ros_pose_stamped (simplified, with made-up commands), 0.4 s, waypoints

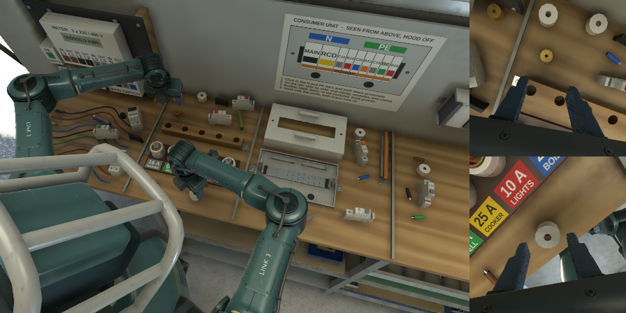R 347 135 64, 1 0 -100, -12 -99 0, 49. L 528 385 134, 22 13 -97, 52 -85 0, 49. Base. Camera 111 -217 943, 40 32 -86, 61 -79 -1
right_pose: {position: {x: 0.3465, y: 0.1347, z: 0.0645}, orientation: {x: 0.998, y: -0.062, z: 0.006, w: 0.001}}
right_gripper: {position: 0.0487}
left_pose: {position: {x: 0.5283, y: 0.3854, z: 0.1343}, orientation: {x: -0.954, y: -0.270, z: -0.124, w: 0.034}}
left_gripper: {position: 0.0494}
base: {forward: 0.0000, left: 0.0000, turn_left: 0.000}

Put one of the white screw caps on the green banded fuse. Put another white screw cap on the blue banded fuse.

right_pose: {position: {x: 0.3465, y: 0.1346, z: 0.0645}, orientation: {x: 0.998, y: -0.062, z: 0.006, w: 0.001}}
left_pose: {position: {x: 0.6009, y: 0.4485, z: 0.1196}, orientation: {x: -0.900, y: -0.409, z: -0.136, w: 0.060}}
base: {forward: 0.0001, left: -0.0002, turn_left: 0.000}
